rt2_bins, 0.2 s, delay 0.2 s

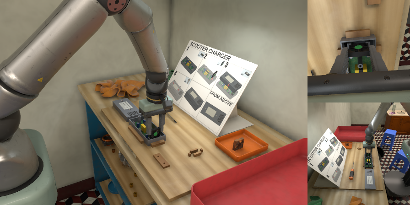R 506 85 868, -2 2 -100, -100 -1 2, 39. Camera 119 -633 1391, 42 79 -45, 88 -47 1

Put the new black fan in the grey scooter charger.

0 128 128 128 128 128 128 188
